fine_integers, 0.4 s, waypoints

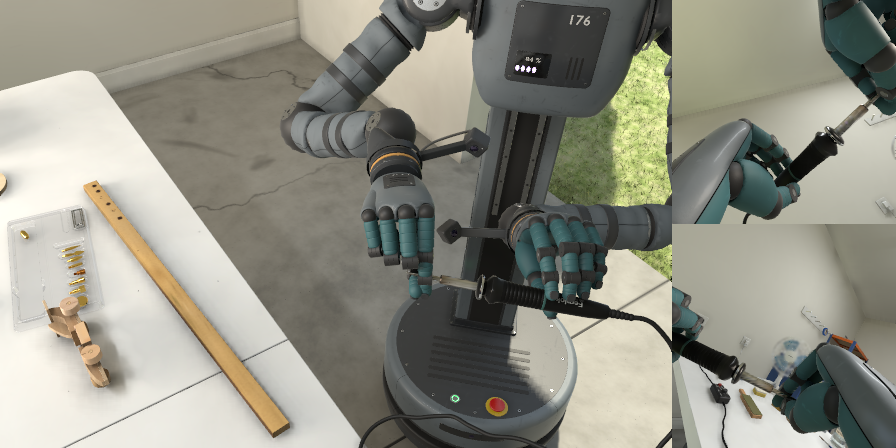R 561 -127 236, 71 25 -66, 67 7 74, 0, tips 8 47 121, 18 45 122, 6 44 64, -10 41 58, -21 40 52. L 544 8 237, 98 19 -9, -9 0 -100, 15, tips 16 -31 124, 20 -62 126, 3 -61 126, -13 -58 121, -28 -57 109. Camera 1064 -104 771, -73 -17 -67, -22 98 0
56134,-12667,23585,16172,19444,9820,0,838,4726,12069,1801,4468,12232,613,4377,6408,-1006,4082,5750,-2134,4040,5213,54429,769,23723,-13516,11390,-10104,1518,1571,-3102,12429,2043,-6152,12586,327,-6089,12571,-1257,-5815,12118,-2774,-5745,10932

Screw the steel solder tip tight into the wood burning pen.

56117,-12684,23605,16162,19450,9812,0,1539,6019,11515,2057,3294,11586,611,4422,6348,-980,4166,5630,-2097,4070,5137,54448,807,23732,-13520,11375,-10089,16,1686,-5035,11737,2019,-5002,12159,350,-5580,12363,-1256,-5708,12106,-2769,-5742,10933
